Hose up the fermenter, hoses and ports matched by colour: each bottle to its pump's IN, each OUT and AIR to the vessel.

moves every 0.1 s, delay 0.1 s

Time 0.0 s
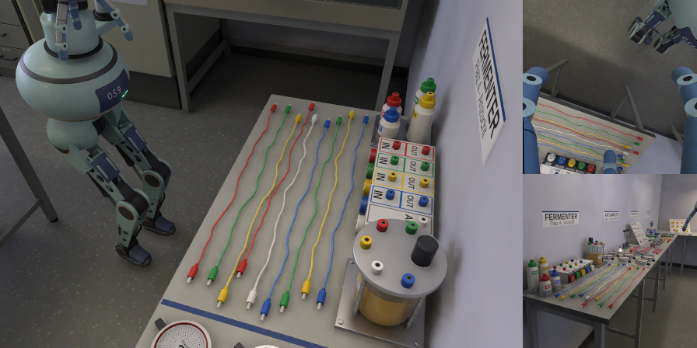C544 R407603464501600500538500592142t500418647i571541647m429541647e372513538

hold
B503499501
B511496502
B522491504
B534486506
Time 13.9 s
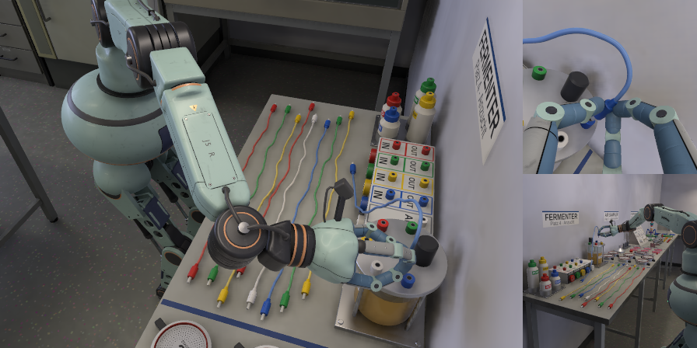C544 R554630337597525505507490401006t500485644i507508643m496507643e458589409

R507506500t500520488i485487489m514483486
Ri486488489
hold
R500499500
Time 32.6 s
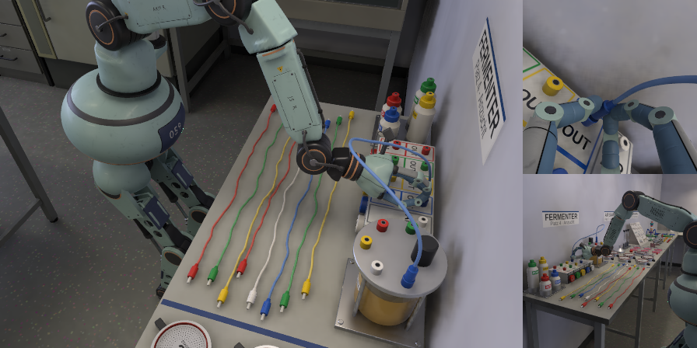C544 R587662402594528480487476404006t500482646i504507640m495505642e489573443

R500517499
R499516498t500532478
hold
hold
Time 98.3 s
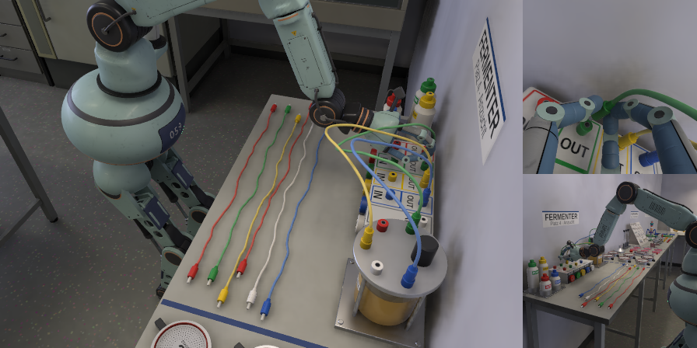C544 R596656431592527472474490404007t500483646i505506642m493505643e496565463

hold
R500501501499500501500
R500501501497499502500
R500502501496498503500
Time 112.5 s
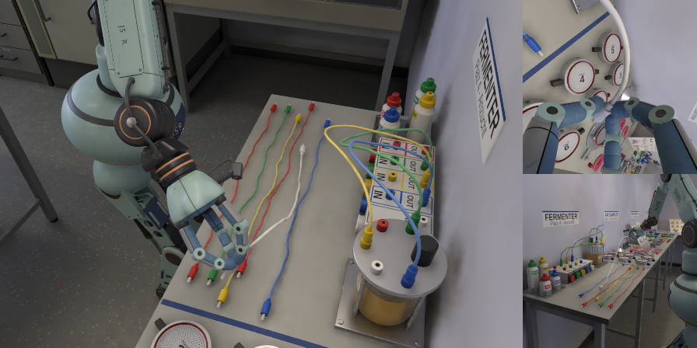C544 R491635341555561443501431427007t500484645i507506642m495507642e443536436

R516491497508498483500
R517491497509498483500
R519491497510497483500
R521492498510495484500
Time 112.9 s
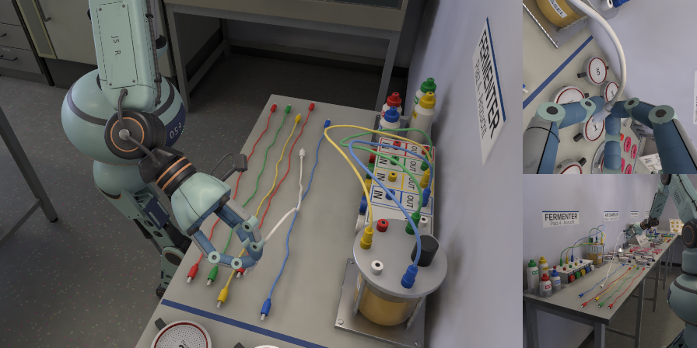C544 R498631339570552452487442419007t500484645i507506642m495507642e441539432

R523492498511494485500t500522488i482488487m518485485
R525493498511493486500t500525485i479486483m521484481
R527494499512492487500t500522488i482488487m518485485
R528495499512491488500t500521488i483488487
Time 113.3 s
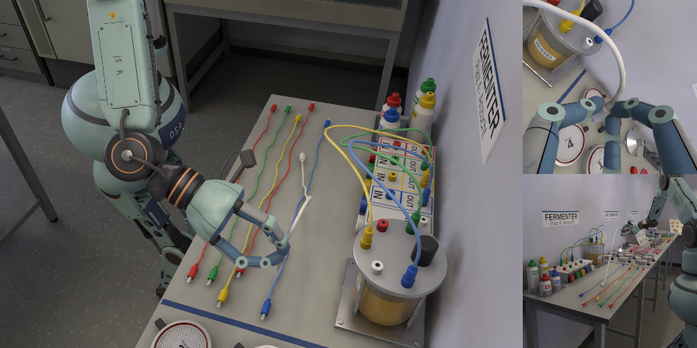C544 R509627339584542467484460410006t500484645i506506642m495507642e442545426

R530495499512489489500t500523487i481487485m520484483
R532496500512488490500t500526484i478485481m523483479
R533498500511487491500t500529482i475484478m525481476
R534500501510486493500
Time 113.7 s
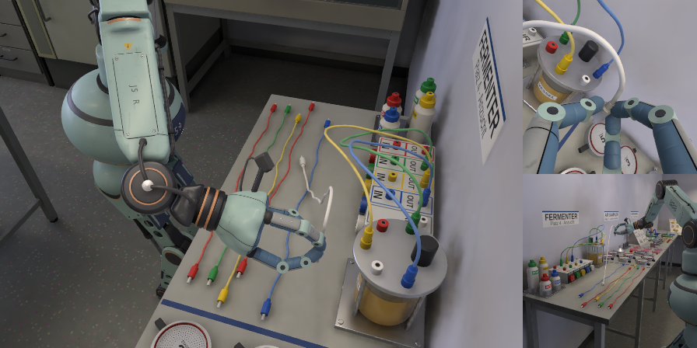C544 R523625340594532488495479402006t500484645i506506642m495507642e445556418

R536503502509485494500t500526484i478485481m523483479
R533505502506486495500t500529482i475484478m525481476
R528508502503487496500
R522510502501490497500
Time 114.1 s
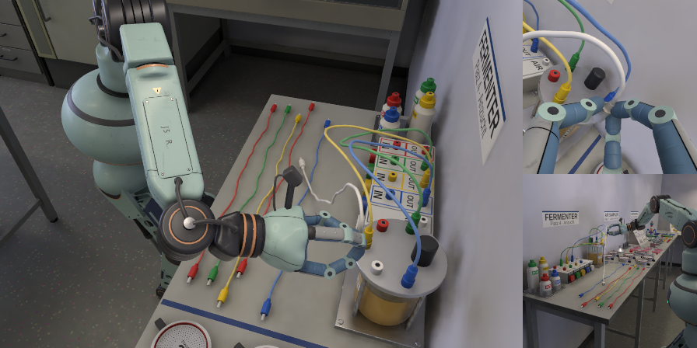C544 R538626341596525513516490402006t500485645i506506642m495508642e450575410

R518511502500493498500t500526484i478485481m523482479
R515510503500496499500i479485482m522482480
R512510502t500521489i484488488m517485486
R506506501
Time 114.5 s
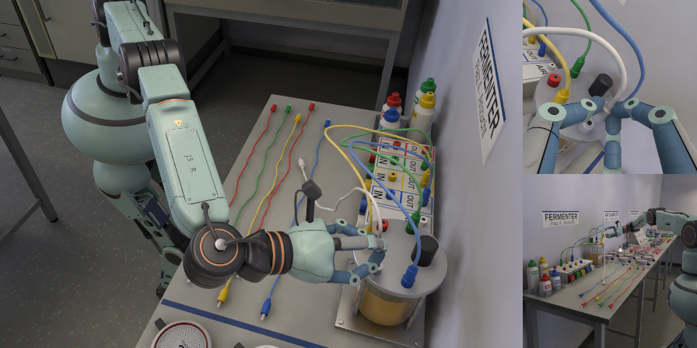C544 R545631343595524522525490404006t500485645i506506642m495508642e454593407

R502502500
R500500500t500522488
hold
hold
hold
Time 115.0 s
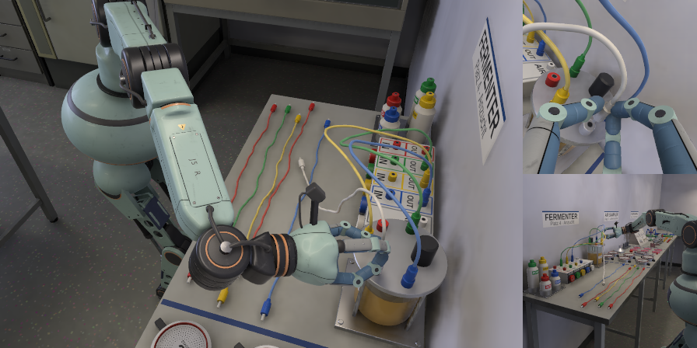C544 R546632343595523522525490404006t500484646i506506642m495508643e455595407

hold
R501500500501501502500
R502501499501501504500
R502501500502501504500
R501503500502501504500
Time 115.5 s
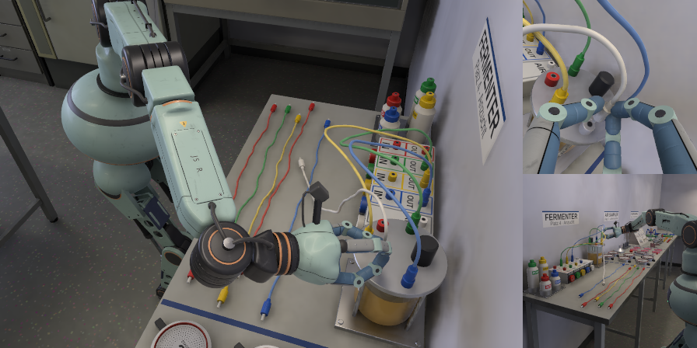C544 R547632343594526521524492403006t500484646i506506642m495508643e455594407

R500505500502501504500
R500508499
R501511499502500502500
R501512499503500502500
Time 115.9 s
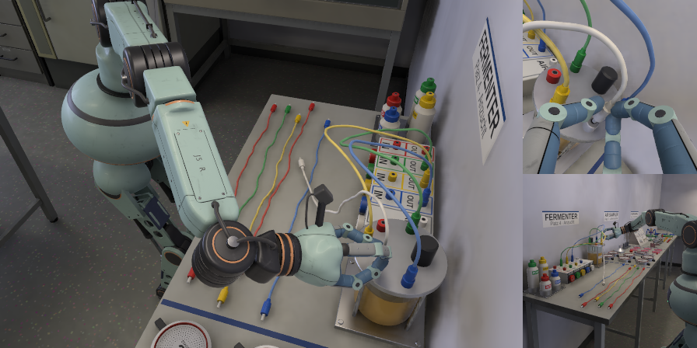C544 R547635343593530521523496403006t500484646i506506642m495508643e455595407

Rt500523486i481487485m519484484
R500507500t500526484i477485482m522483481
Rt500529481i475484478m524481476
Rt500530480i473483476m525480474
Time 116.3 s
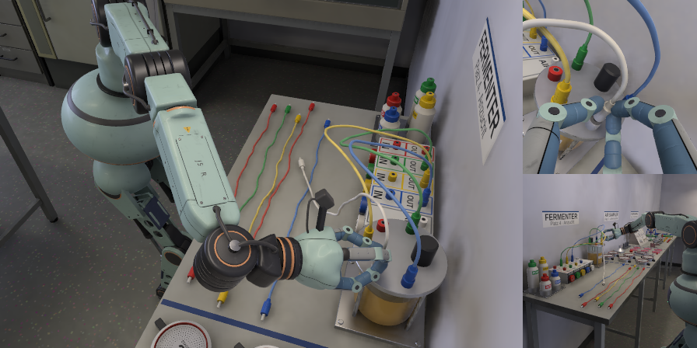C544 R547637343593530522523498403006t500484646i507506642m496507643e455598407

hold
Rt500532478i471482473m527479471
R501507499501500501500t500533477i470481471m529478469
R501510498502500501500t500533476i469481470
R501513498504500501500
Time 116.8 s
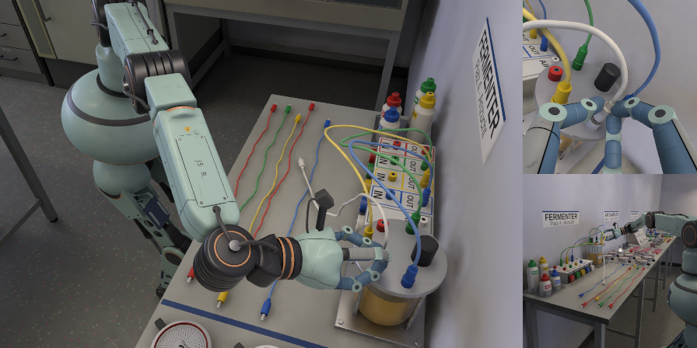C544 R547637343593530522523498403006t500485646i507506642m496507642e455599407

R500515498504500502500
R501518498503500502500
R501519498
R501517498
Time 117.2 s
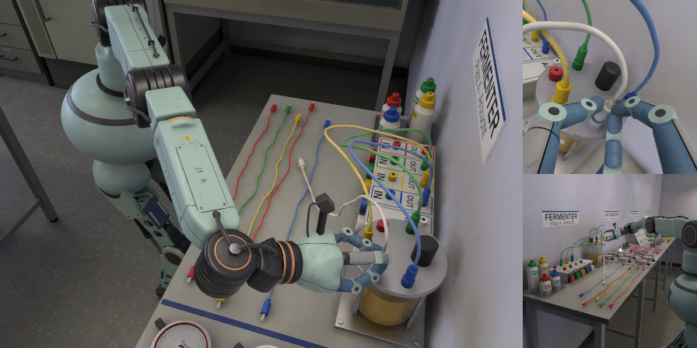C544 R547638343592530524524503403006t500485646i508505642m497507642e455607406

hold
hold
R501510498
R501504497
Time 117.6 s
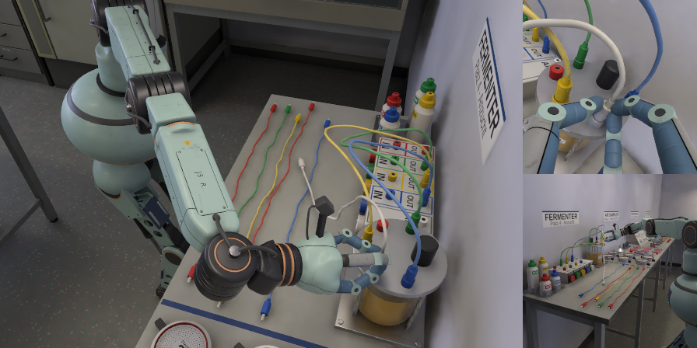C544 R547639343593529524524503403006t500484646i508504642m498507642e455609406

R501500497
R501498498
R501498498
R501498498
